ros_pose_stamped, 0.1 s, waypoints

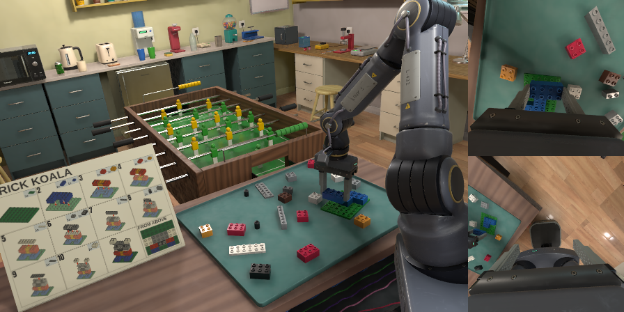R 376 -34 381, 0 0 -100, 0 -100 0, 110. L 337 376 68, 0 1 -100, 42 91 1, 62. Base. Camera -637 341 642, 86 29 -41, 28 -96 -10
right_pose: {position: {x: 0.3760, y: -0.0344, z: 0.3807}, orientation: {x: 1.000, y: 0.000, z: -0.001, w: 0.001}}
right_gripper: {position: 0.1100}
left_pose: {position: {x: 0.3370, y: 0.3761, z: 0.0679}, orientation: {x: -0.216, y: -0.976, z: -0.004, w: 0.000}}
left_gripper: {position: 0.0623}
base: {forward: 0.0000, left: 0.0000, turn_left: 0.000}

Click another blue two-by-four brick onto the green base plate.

right_pose: {position: {x: 0.3767, y: -0.0340, z: 0.3802}, orientation: {x: 1.000, y: 0.000, z: 0.000, w: 0.000}}
left_pose: {position: {x: 0.3380, y: 0.3547, z: 0.0612}, orientation: {x: -0.206, y: -0.979, z: -0.001, w: -0.001}}
left_gripper: {position: 0.0526}
base: {forward: -0.0001, left: -0.0001, turn_left: 0.000}
